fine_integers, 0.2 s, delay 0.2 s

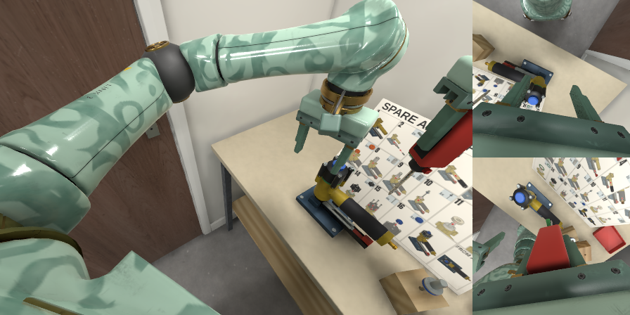R 493 -134 357, 0 0 -100, 44 -90 0, 42. L 454 30 275, -1 0 -100, 27 96 0, 72. Base. Camera 131 38 570, 60 33 -73, 49 -87 0
49341,-13438,35696,-30602,-7056,-43,4183,45429,3044,27507,-4207,-30990,37,7242,0,0,0

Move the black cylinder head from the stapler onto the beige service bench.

43447,-21776,33277,-27945,-14407,87,3203,52404,-1431,24809,-7015,-30607,52,7242,0,0,-2
